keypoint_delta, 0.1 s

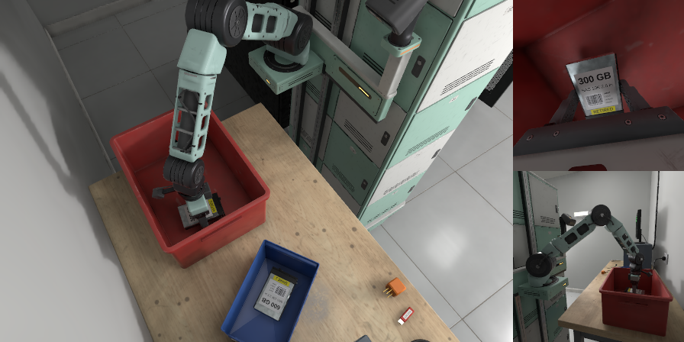R -188 943 445, 0 100 0, -37 0 93, 74. Camera 1001, -2 85 52, 100 3 0

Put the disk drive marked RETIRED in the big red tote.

R500529501496500508503500489
